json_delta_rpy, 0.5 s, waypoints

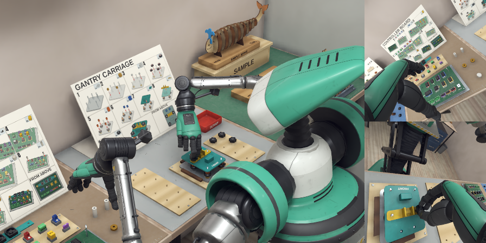R 493 -113 926, 0 0 -100, -80 60 0, 5, tips 15 37 124, 23 57 126, 7 57 125, -10 40 66, -21 39 60. L 363 379 1116, 0 0 -100, -100 0 0, 96, tips 15 12 123, 21 -106 124, 4 -106 125, -13 -107 122, -28 -104 102. Base. Camera -591 1088 2065, 58 -61 -53, -73 -68 -1

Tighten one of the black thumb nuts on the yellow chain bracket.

{"right": {"position": {"x": -0.8, "y": -0.9, "z": -9.2}, "rotation": {"roll": -0.6, "pitch": -0.4, "yaw": -32.4}, "thumb": {"thumb_x": -0.2, "thumb_y": 0.4, "thumb_z": 0.2}, "index": {"index_x": 0.0, "index_y": 0.5, "index_z": -0.7}, "middle": {"middle_x": -1.0, "middle_y": -0.2, "middle_z": -0.1}, "little": {"little_x": 0.3, "little_y": 0.0, "little_z": 0.1}}, "left": {"position": {"x": 0.3, "y": 0.4, "z": -0.1}}, "base": {"forward": 0.0, "left": 0.2, "turn_left": 0.0}}
